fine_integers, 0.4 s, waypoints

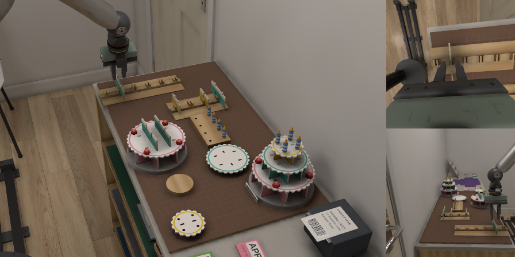R 579 240 92, 0 26 -97, 100 -1 0, 23. Base. Camera 268 -1200 1004, 30 73 -62, 93 -37 1
57926,24042,9229,-20917,-20728,-2736,2271,0,0,0

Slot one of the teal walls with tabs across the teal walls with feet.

57967,23909,5856,-20921,-20728,-2743,2271,0,-5,-2
